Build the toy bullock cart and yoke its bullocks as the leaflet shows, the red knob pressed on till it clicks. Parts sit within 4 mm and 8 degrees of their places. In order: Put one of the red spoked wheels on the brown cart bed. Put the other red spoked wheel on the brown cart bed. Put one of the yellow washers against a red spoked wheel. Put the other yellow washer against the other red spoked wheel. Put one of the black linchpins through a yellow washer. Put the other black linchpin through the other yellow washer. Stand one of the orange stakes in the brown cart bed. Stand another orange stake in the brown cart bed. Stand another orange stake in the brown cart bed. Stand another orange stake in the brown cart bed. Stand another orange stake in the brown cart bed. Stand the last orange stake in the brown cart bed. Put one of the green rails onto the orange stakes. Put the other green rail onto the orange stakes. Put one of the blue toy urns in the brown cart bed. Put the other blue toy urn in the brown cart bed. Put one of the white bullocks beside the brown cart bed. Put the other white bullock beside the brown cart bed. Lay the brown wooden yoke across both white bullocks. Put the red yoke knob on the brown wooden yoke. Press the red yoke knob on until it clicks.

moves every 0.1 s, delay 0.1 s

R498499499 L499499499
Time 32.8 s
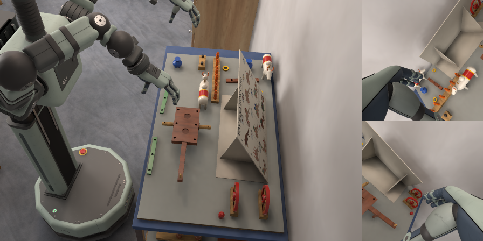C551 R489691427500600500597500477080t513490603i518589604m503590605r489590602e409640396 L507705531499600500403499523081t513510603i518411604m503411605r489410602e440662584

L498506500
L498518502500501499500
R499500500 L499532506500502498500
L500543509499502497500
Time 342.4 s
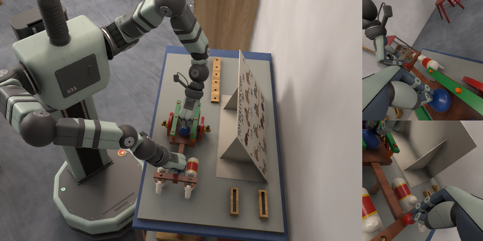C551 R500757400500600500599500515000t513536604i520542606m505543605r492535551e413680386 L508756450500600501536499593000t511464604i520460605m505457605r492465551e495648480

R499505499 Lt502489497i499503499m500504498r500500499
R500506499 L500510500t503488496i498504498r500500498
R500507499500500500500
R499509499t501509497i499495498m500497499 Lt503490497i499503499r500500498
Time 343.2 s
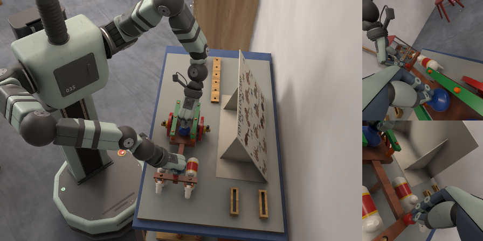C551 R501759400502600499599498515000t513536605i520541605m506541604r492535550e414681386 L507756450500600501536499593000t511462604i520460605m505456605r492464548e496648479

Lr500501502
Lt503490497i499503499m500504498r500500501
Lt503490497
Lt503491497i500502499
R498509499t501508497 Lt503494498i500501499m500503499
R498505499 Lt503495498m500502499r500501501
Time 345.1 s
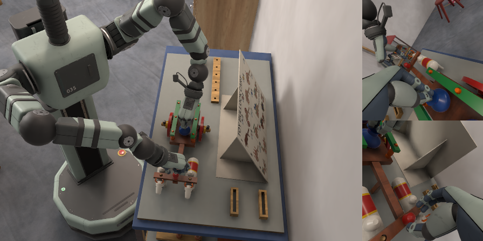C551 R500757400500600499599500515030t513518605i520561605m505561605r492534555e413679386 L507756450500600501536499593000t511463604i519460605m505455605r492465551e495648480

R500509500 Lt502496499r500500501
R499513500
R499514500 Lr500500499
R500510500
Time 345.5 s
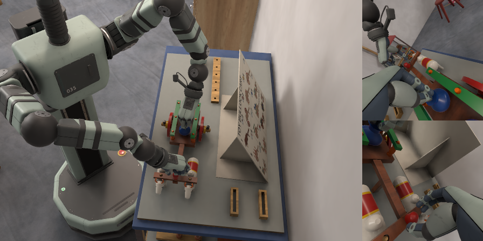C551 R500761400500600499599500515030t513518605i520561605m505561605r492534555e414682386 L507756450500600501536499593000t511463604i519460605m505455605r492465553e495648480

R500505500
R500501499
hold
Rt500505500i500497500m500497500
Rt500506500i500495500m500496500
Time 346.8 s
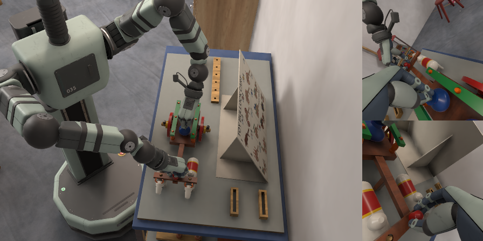C551 R500763400500600499599500515016t513524605i520550606m505555606r492534555e414683386 L507757450500600501536499593000t511463604i520461605m505455605r492465552e495648480

Rt501509498
Rt500507498i499498499m500497499r500500497 Lt502494499r500500498
hold
Rm500496499r500500498 Lr500500499
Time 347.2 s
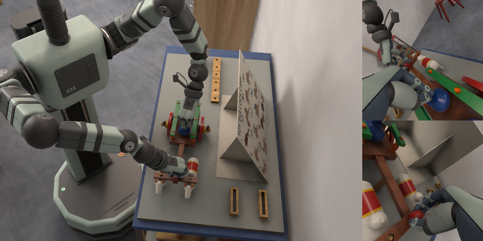C551 R500763400500600499599500515014t513526605i520552605m506555606r492534552e414683386 L507756450500600501536499593000t511463604i520461604m505456605r492465551e495648480

Rr500501498
Lt502495499
Lm500502499
R501501499 Lt502496499
Li500499500r500500501
Lr500500502
hold
Rt500507498
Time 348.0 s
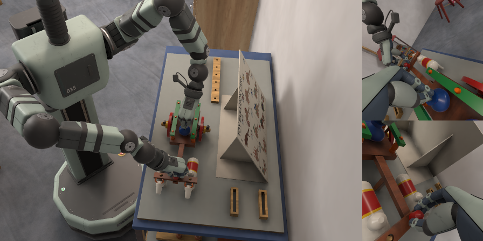C551 R500763400500600499599500515014t513526605i520551605m506554606r492535551e415683386 L507756450500600501536499593000t511463604i519461604m505455605r492465552e495648480

R501500499t500508498
R501498499r500500499
R500497499
R500497500m499496498
R500497500
hold
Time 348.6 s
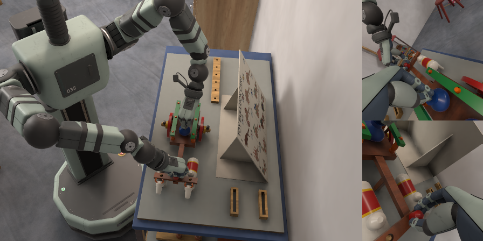C551 R500763400500600499599500515014t513526605i520551605m505554606r492535550e415682386 L507756450500600501536499593000t511462604i520461605m505455605r492465552e495648480

hold
R500500500 L499506501
R500502500 L499503500
Re500505498 L499501500
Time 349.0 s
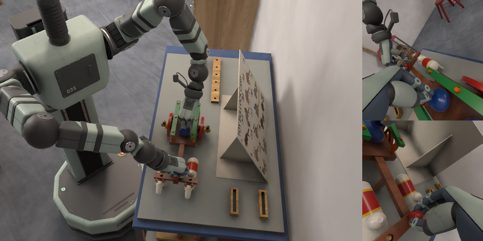C551 R501763400500600499599500515013t513526605i520551605m505554605r492535550e415683386 L507756450500600501536499593000t511462604i520461605m505455605r492465552e495648480

L499499500
R498501501 L499498500
R496501502
R496500502
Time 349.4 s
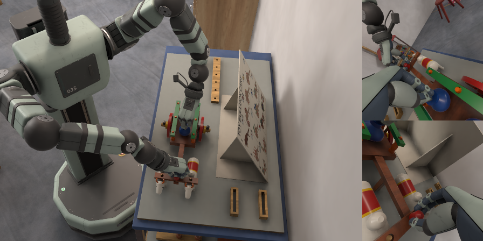C551 R501763400501600499599500515013t513527605i520551605m505554605r492535550e414683386 L508756449499600501536499593000t511463604i520461605m505455605r492465552e495647480

R497500502t499505499m500497499
Rt500502500i500499500m500499500
Rt500499500i500501500m500501500
Lt502497499m500502499
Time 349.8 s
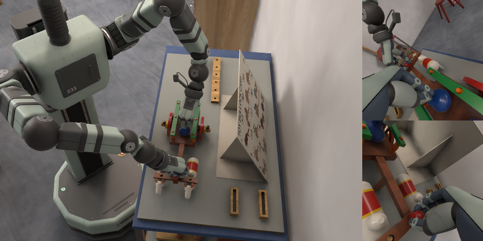C551 R500763400500600499599500515014t513526605i520551605m505555605r492535550e414683385 L508756449499600501536499593000t511463604i520461605m505455605r492465552e495647480

Rt500499500i500502500m500501500
Rt500499500m500501500
Rt500497500i500504500m500503500 Lt502496499
Rt500493500i500507500m500506500r500500502
Rt500493500i500508500m500506500r500499504
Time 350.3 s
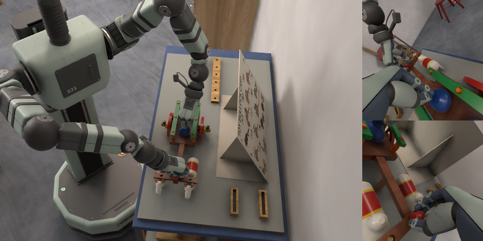C551 R500763401500600499599500515019t513524605i520554605m505557605r492535550e414683385 L508756450499600501536499593000t511463604i520461605m505455605r492465552e495647480

Rr500499504 Lt501497499i500499501
Rm501500500r500499503
Rr500500502
Lt501497499
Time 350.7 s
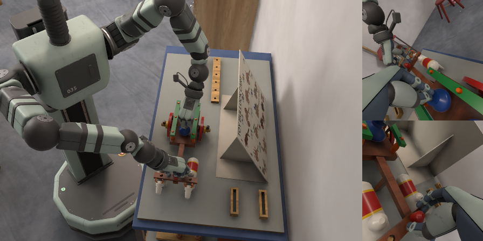C551 R500763400500600499599500515030t513518605i520561605m505561605r492534554e414683385 L508756450499600501536499593000t511463604i520459605m505455605r492465552e495647480

Rr500500501
Lr500500499
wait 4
R497499501
hold
hold
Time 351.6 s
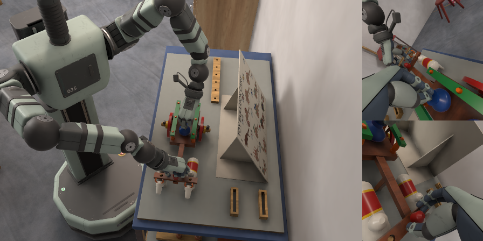C551 R500763401500600499599500515030t513518605i520561605m506561605r492534555e414683385 L508756450499600501536499593000t511462604i520459605m505455605r492465551e495647480

hold
R498489500 L500489501500499500500
R497480499 L502480501500497500500
R489476494500503499500 L507479501499491500500i500502499
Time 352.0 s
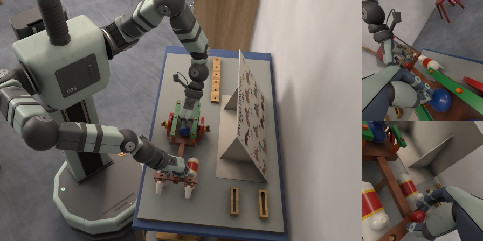C551 R500760400500600499599500515030t513518605i520561605m506561605r492534555e413680385 L508753450499600501535499594000t511462604i520459605m505455605r492465551e493645481

R478480488500506499500 L513484501499486500500
R466483479500510499500 L518486501499482500500
R458486474500512499500t500499500i500501500m500501500 L520486500498480500500i500501500m500501500
R454487472500513499500t500496500i500504500m500505500e455491481 L519486500498480500500t501506501i501494502m500494501r500500501
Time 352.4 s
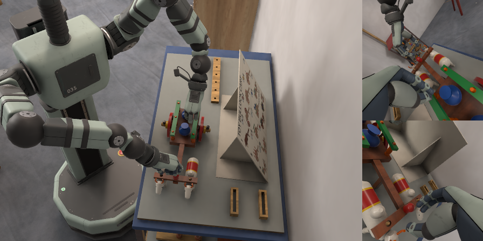C551 R490753395502600499600498505030t513518605i520561605m506561605r492534555e400673380 L514747450499600500514500599000t511462604i520459605m505455605r492465551e490641486

R454487471500513499500t500492500i500507500m500508500 L519486501498481500500t501521501i501480502m500482501r500501503
R454487472500513499500t500490500i500510500m500510500 L520485501498481499500t501527500i500473500m500478500r500501504
R454487472500514499500i500507500 L520486501498480499500t500526499i499477499m500480499
R454487472500514499500 L519486501499481500500i499484498m500487499
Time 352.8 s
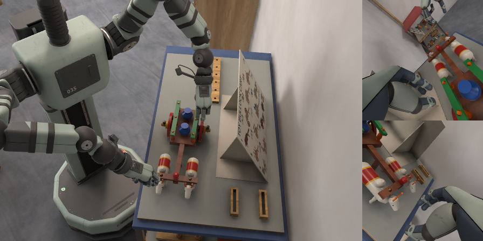C551 R471747383503600499599496486047t513510605i520570605m506570605r492534555e380670375 L523741449500600497486503599031t512482605i521439607m505437606r492466554e487638488

R455487472500514499500 L517487501499482500500
R455487472500513499500e453501498 L514489501499486499500t501503500
R454487472500513499500e452504501 L510492501499490499500i499499500e494499494
R454486472500513499500e453505504 L505496501499494499500
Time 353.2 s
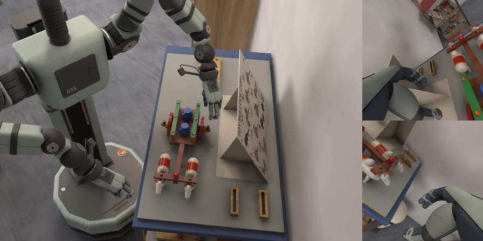C551 R452742372505600498594494467052t513507605i520572605m506572605r492534555e359670375 L530737449501600495464505593053t512494604i521428605m505428605r492466555e483637487

R455486472500514500500e456506506 L501499501
R457487474499513500500 L499500501500500500500
R461488476499512500500 L500500501
R469491481500510500500
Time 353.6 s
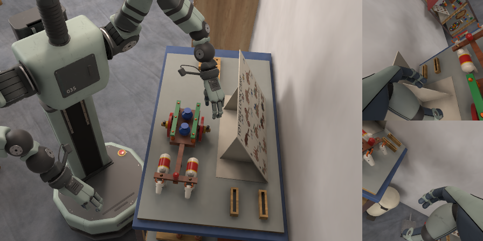C551 R434737360506600496586493449052t513507605i520572605m506572605r492534555e341673378 L531736449501600495461505592053t513494604i520428605m505428605r492466555e483637487

R477493487500507500500
R488496494
R496498499499501500500
hold
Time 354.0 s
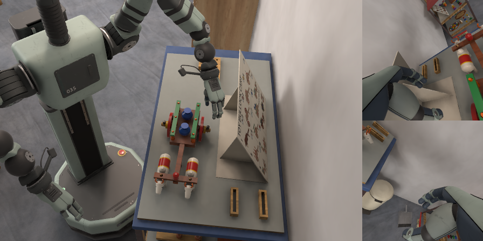C551 R425735356506600496582493443052t513507605i520572605m506572605r492534555e336675380 L531736449501600495461505592053t513494604i520428605m505428605r492466555e483637487

hold
hold
hold
R500499501 L499499502
hold
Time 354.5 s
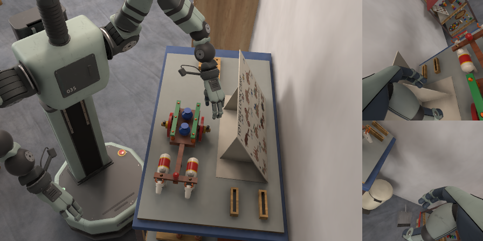C551 R426735356506600496581493442052t513507605i520572605m506572605r492534555e336675380 L531736449501600495461505592053t513494604i520428605m505428605r492466555e483637487

L500500502
hold
hold
hold
R510502508500498500500
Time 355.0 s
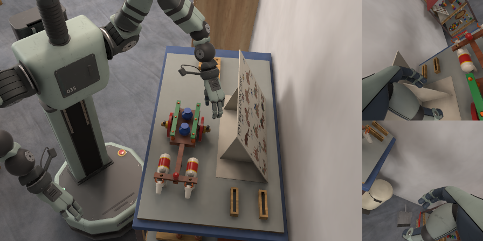C551 R426735355506600496581493442052t513507605i520572605m506572605r492534555e336675380 L531736450501600495461505592053t513494604i520428605m505428605r492466555e483637487

R522505515500496501500
R534507522501494501500
R541509526501492501500i500498500m500498500
R544510529500491501500t500504500i500495500m500495500
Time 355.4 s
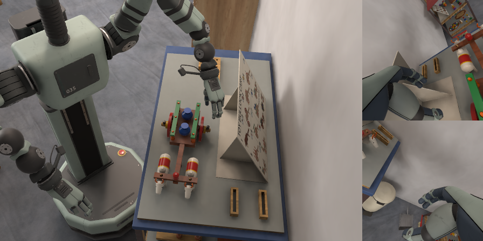C551 R436737361505600497585494448052t513507605i520572605m506572605r492534555e349669377 L531736450501600495461505592053t513494604i520428605m505428605r492466555e483637487

R545510530500491500500t500507500i500491500m500491500e551493495
R546510530501491500500t500510500i500495500m500495500e551498496
R546511530501491501500t500503500i500495500m500495500e552501499
R546511530500491501500t500503500i500497500m500496500
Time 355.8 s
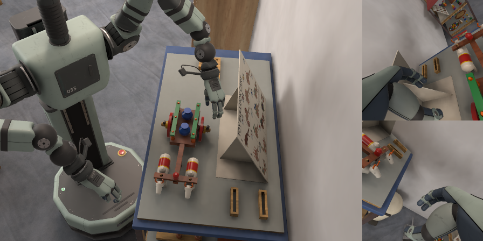C551 R455742373504600498591496459038t513514605i520564605m506565605r492534555e371667375 L531736450501600495461505592053t513494604i520428605m505428605r492466555e483637487

R546511530500490500500i500499500m500499500
R546510529500490500500t500507499i500498500m500497499r500500499 L499499501
R545510529500491501500t500503500m500499500r500500501
R545510529500491501500t500504499i500498500m500498500r500501500
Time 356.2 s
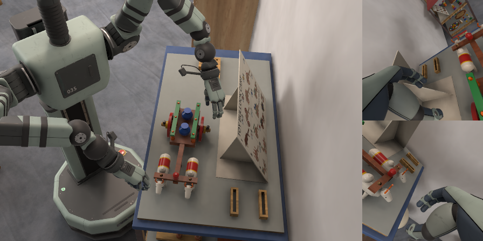C551 R475747385502600499596497472031t513518605i520562605m506562605r492534555e392668379 L531736450501600495461505592053t513494604i520428605m505428605r492466555e482637487

R545510530500491500500t500499500i500499500m500500501r500500501
R543510528500491500500e543516517
R539510526500492500500i500501500e539517518
R528512519500494500500m500500499e529516514
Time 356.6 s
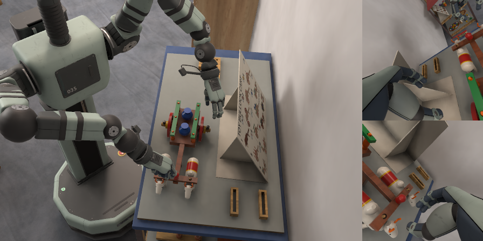C551 R494751396501600499599499484030t513518604i520561605m506561606r492534556e410673386 L531736450501600495461505592053t513494604i520428605m505428605r492466555e483637487

R516513511500497500500
R506509504
hold
hold
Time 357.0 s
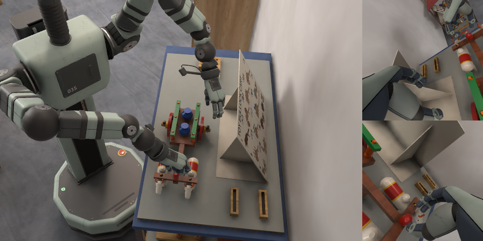C551 R501756400500600499599499488031t513518605i520561605m506561605r492534556e415677389 L531736450501600495461505592053t513494604i520428605m505428605r492466555e483637487

hold
hold
hold
R498499499
R497499499
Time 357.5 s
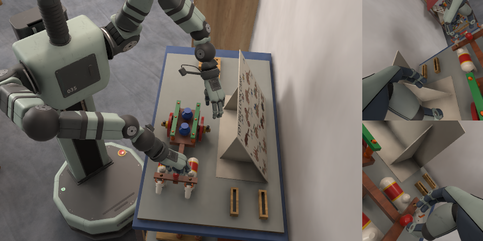C551 R501756400501600499599499488031t513518605i520561605m506561605r492534556e415677388 L531736450501600495461505592053t513494604i520428605m505428605r492466555e483637487

hold
hold
hold
R499507500500499500500
R499514500
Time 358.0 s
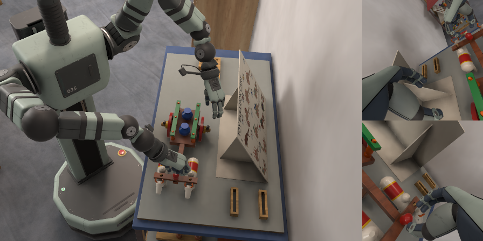C551 R501756400501600499599499489031t513518605i520562605m506561605r492534556e415677388 L531736450501600495461505592053t513494604i520428605m505428605r492466555e483637487

R498518500
R498516500
R498510501
hold
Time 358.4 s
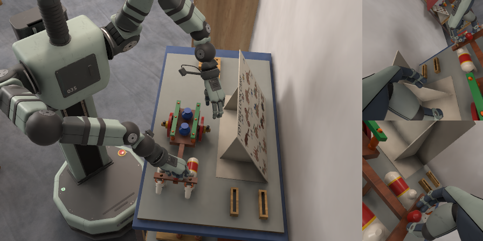C551 R501763400500600499599499489031t513518605i520562605m506561605r492534556e416681388 L531736450501600495461505592053t513494604i520428605m505428605r492466555e483637487

hold
Rt500502500i500498500m500499501
Rt500505500i500495500m500496501
hold
Rt500505500i500495500m500494500
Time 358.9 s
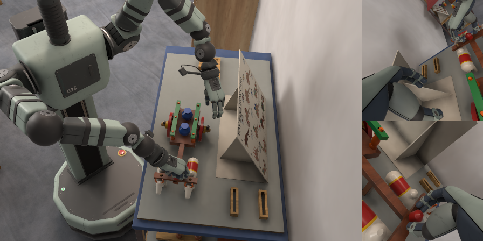C551 R501763400501600499599499489025t513520605i520559605m506559606r492534556e416681388 L531736450501600495461505592053t513494604i520428605m505428605r492466555e483637487

Rt500504500i500495500m500494500
Rt500504500i500495500m500494500
Rt499504500i500495500m500494500
Rt499500500i500495500m500499499
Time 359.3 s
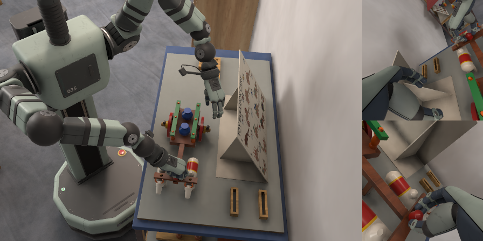C551 R501763400501600499599499489016t513524605i520553605m506553606r492534556e416681388 L531736450501600495461505592053t513494604i520428605m505428605r492466555e483637487

hold
Rt500506498i500498499m499496498r500500499
Rt501511497i499497498m499494498r500500498
Rr500500497
hold
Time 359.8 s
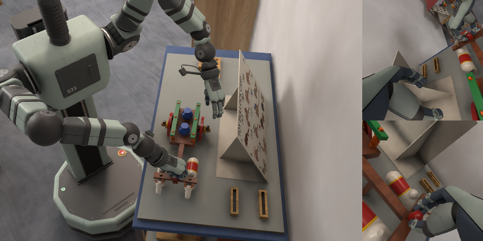C551 R501763400500600499599499489013t513525604i520551605m505552605r492534555e416681388 L531736450501600495461505592053t513494604i520428605m505428605r492466555e483637487

Rr500500498
Rr500500498
Rr500500498
hold
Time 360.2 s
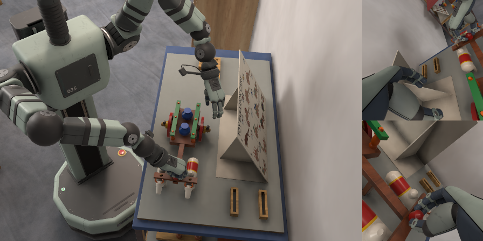C551 R501763400501600499599499489013t513525604i520551605m505552605r492534552e416681388 L531736450501600495461505592053t513494604i520428605m505428605r492466555e483637487

Rr500500498
R498499501
R497499501
R497499501t500509498r500501498
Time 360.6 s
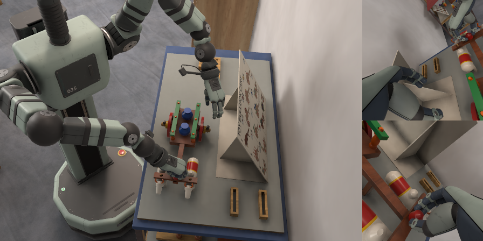C551 R501763400501600499599499489013t513525604i520551605m505552605r492534550e416681388 L531736450501600495461505592053t513494604i520428605m505428605r492466555e483637487

hold
hold
hold
Rt500504499i500498499m500498499
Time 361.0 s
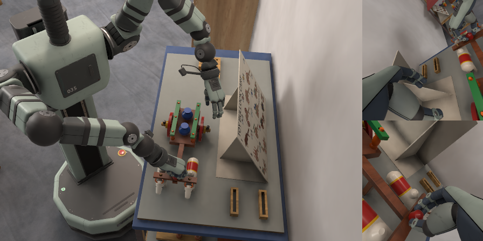C551 R500763400501600499599499489014t513525605i520552605m505552606r492535548e416681388 L531736450501600495461505592053t513494604i520428605m505428605r492466555e483637487

Rt500500499i500499500m500499500
Rt500499500i500501500m500501500
hold
Rt500499500i500502500m500501500
Rm500502500
Rt500495500i500505500m500506500r500500501
Rt500493500i500507500m500508500r500499504
Rt500495500r500499505
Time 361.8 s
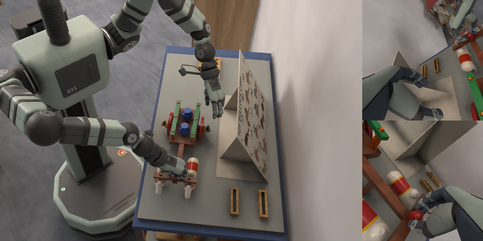C551 R500763400501600499599499489022t513521605i520555605m505557606r492535548e416681388 L531736450501600495461505592053t513494604i520428605m505428605r492466555e483637487

Ri500504500r500499505
Rr500500504
Ri500501500
hold
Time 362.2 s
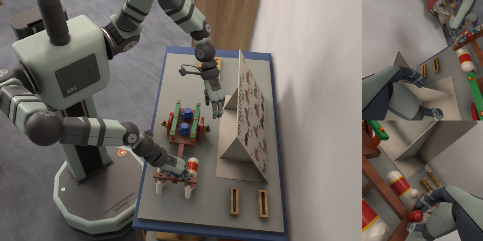C551 R500763400501600499599499489031t513517604i520561605m505562606r492534555e416681388 L531736450501600495461505592053t513494604i520428605m505428605r492466555e483637487

hold
R498489500m501499499
R497479499
R489475494500502499500
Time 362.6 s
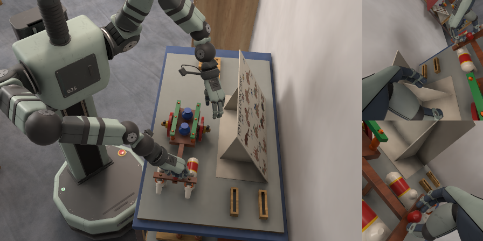C551 R500759400501600499599499489031t513517604i520561605m505561605r492534555e415678388 L531736450501600495461505592053t513494604i520428605m505428605r492466555e483637487

R478478488500505499500
R465480480500508499500e468486483
R457481474500509499500t500498500i500502500m500502500e461488480
R454482471500509499500t500495500i500506500m500506500
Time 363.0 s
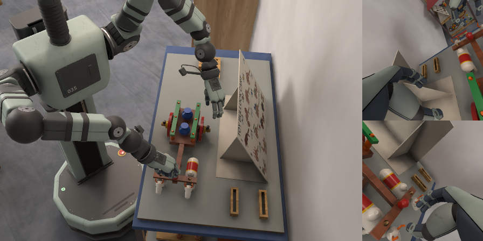C551 R488751393502600499598498480031t513517604i520561605m506561605r492534555e402672382 L531736450501600495461505592053t513494604i520428605m505428605r492466555e482637487

R454482471500510499500t500491500i500509500m500509500
R454483472500510499500t500491500i500509500m500509500
R454482473500510499500
R454483473500510500500
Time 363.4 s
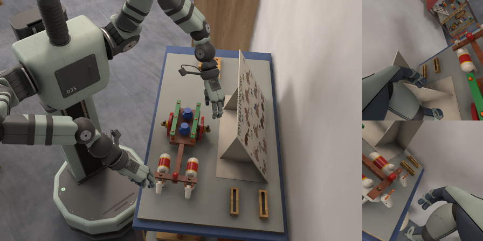C551 R469744381504600499594496466050t513508605i520571605m506571605r492534555e382666377 L531736450501600495461505592053t513494604i520428605m505428605r492466555e483637487

R454483473499510500500e453497495
R456484473499509500500
R460484475500509499500
R467487481500507500500
